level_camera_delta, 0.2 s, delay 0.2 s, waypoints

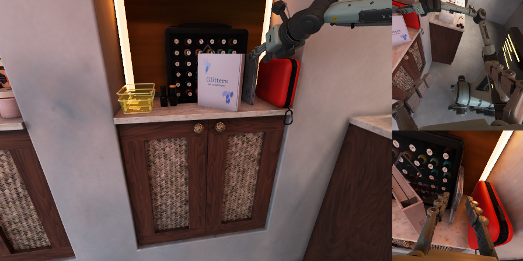R 212 25 675, -15 38 91, 99 0 17, 42. L -181 -114 234, 84 54 4, 32 -42 -85, 116. Camera 194, 0 39 92, 100 0 0

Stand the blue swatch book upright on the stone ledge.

R493518537500500500500 L500500500
